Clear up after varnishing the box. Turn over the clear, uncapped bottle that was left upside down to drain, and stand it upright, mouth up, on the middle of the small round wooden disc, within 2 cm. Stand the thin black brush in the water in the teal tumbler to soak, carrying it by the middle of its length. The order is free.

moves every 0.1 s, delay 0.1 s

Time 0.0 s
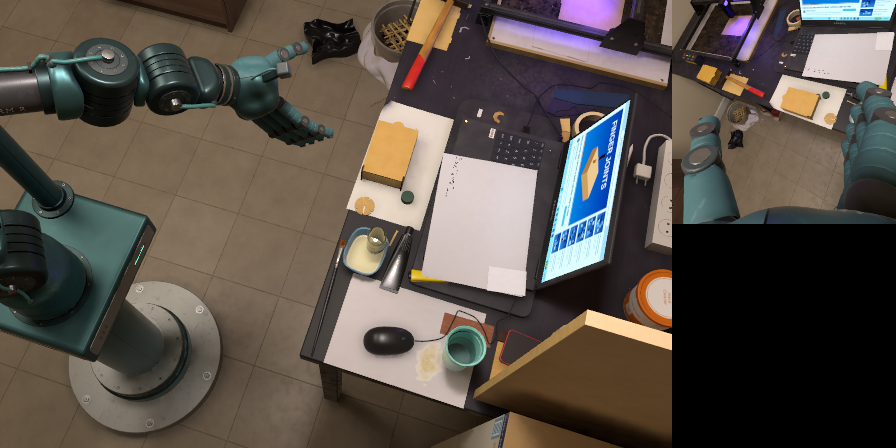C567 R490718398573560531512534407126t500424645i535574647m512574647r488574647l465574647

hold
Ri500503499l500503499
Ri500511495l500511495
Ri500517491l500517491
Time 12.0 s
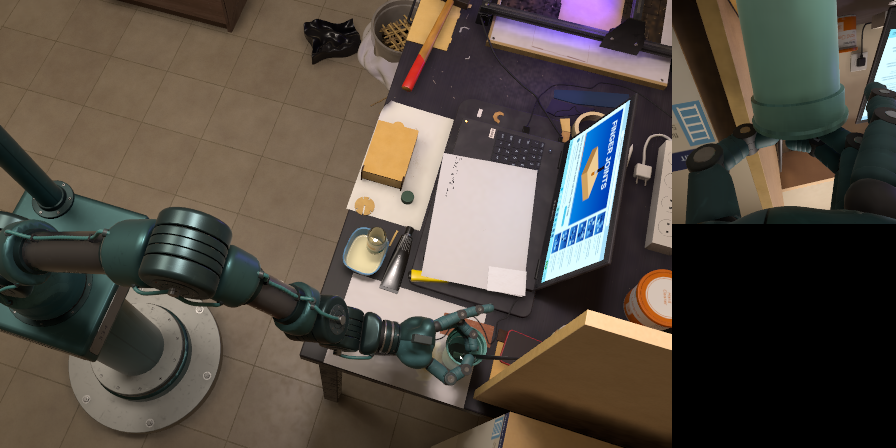C567 R565788306598516485517487598006t500486629i535581644m512510631r488510631l465581644

Rt500496500i500516489l500516489
Ri500514490m500504500l500514490
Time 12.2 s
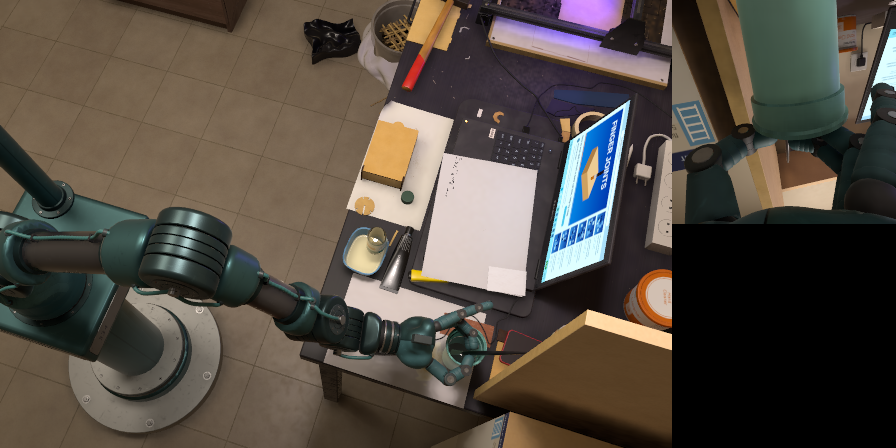C567 R565788306598516485517487598012t500484629i535589639m512514631r488514631l465589639

Ri500511492l500511492
Ri500508494l500508494
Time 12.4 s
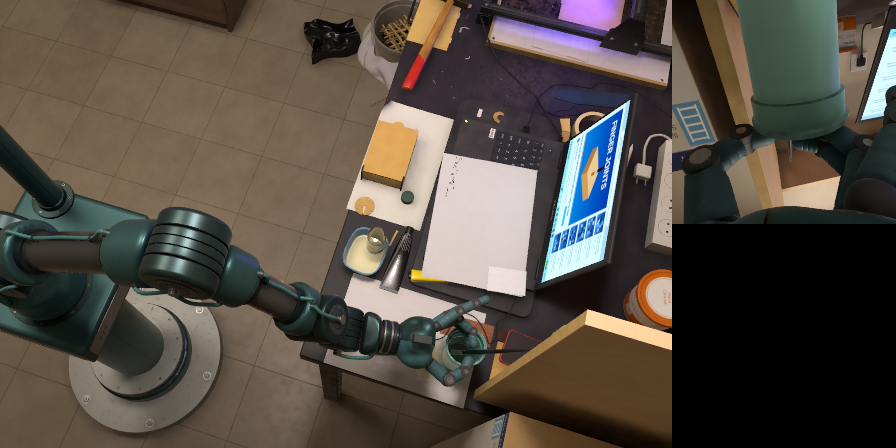C567 R565788306598516485517487598015t500483628i535597633m512515631r488515631l465597633

R492498501t500496500i500505496m500503500r500503500l500505496
R482495503t500493500m500507500r500507500
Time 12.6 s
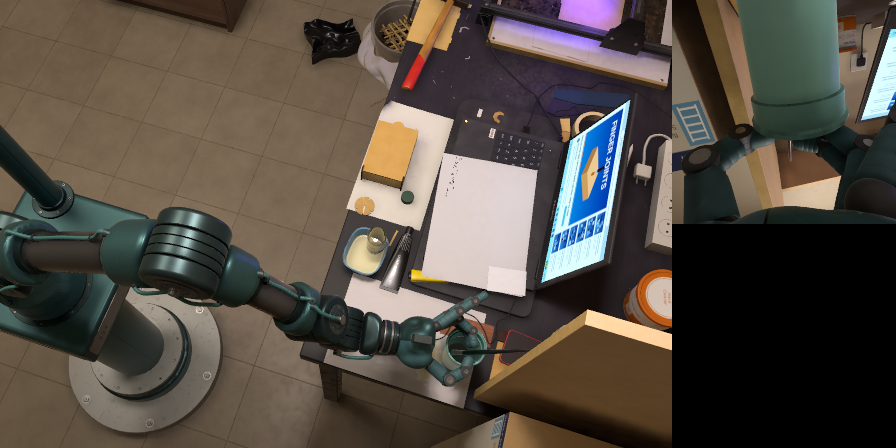C567 R564788306598516485517487598016t500482628i535601630m512516631r488516631l465601630

R469489504499500502500t500490501m500510500r500510500
R461486506499501505500t500489501m500510500r500510500
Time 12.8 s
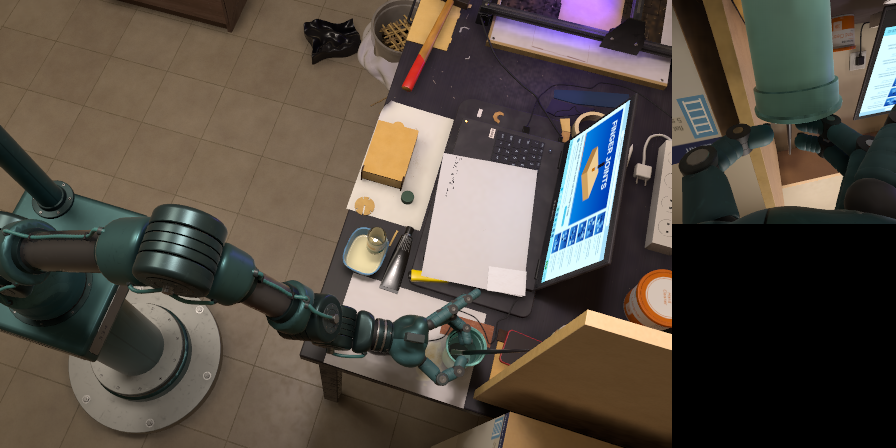C567 R558786307597517485518488598024t500478628i535602630m512521631r488521631l465602630

R457480506498502506500t500491500
R458478507498502506500t500494500
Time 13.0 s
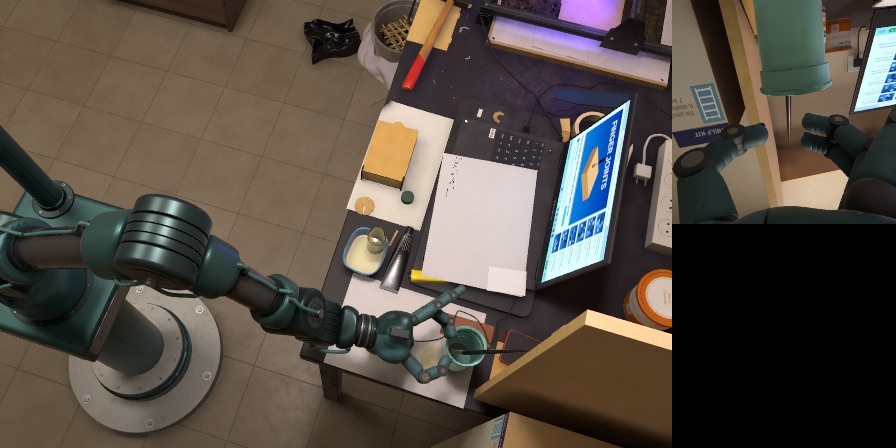C567 R550783308596520483519490598035t500473629i535602630m512526631r488526631l465602630

R464478505498502505500
R471482504499502505500
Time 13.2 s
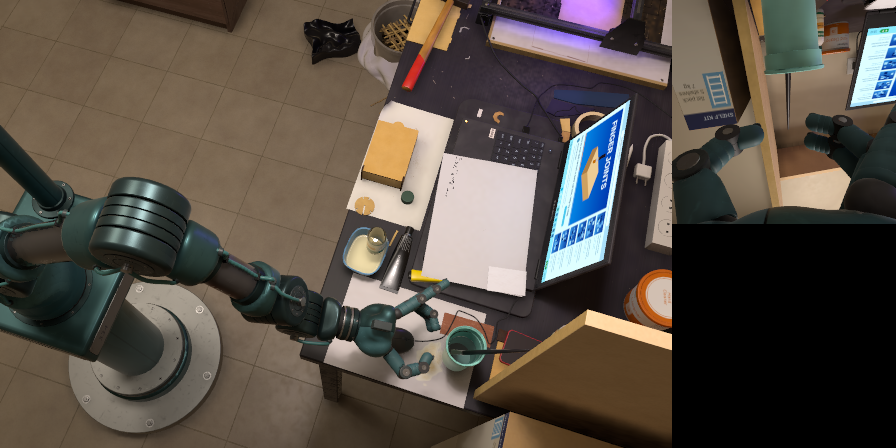C567 R542778309596523482520492598038t500471628i535602630m512527631r488528631l465602630

R483490503499501503500
R493496501
